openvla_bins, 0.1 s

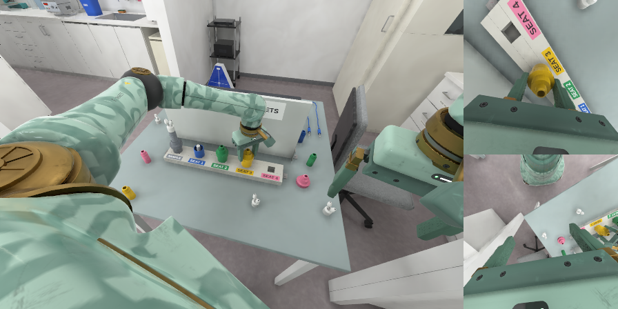R 217 80 259, 0 67 75, -85 -40 35, 110. L 59 3 664, -1 67 74, -89 33 -31, 49. Base. Head 39 48. Camera 577, 0 -67 -74

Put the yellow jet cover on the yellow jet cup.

128 128 128 128 128 128 255 128 129 128 128 128 128 94 128 128 128 128 128
